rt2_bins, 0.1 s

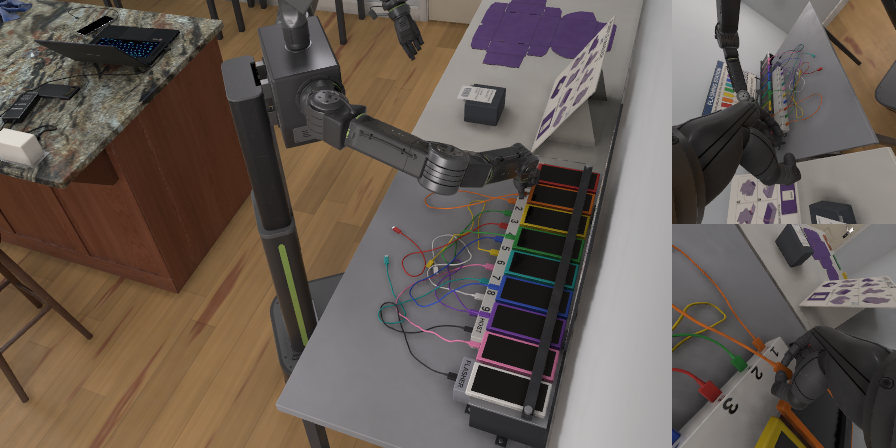R 563 -269 98, 8 -18 -98, 49 87 -11, 2, tips 15 28 90, 16 49 92, 5 38 52, -9 36 47, -18 35 43. L 400 181 316, 34 -6 -94, 18 98 0, 15, tips 14 -20 91, 14 -59 92, 6 -37 62, -8 -34 56, -17 -33 50. Base. Camera -87 -1458 1370, 8 70 -71, 97 -22 -11

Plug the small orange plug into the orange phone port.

0 129 128 127 134 124 131 254 128 128 128 128 128 128 128 128 128 128 128 128 128 128 128 128 128 128 128 128 128 207 128 128 128 128 128 128 128 128 128 128 128 128 128 128 128 128 128 128
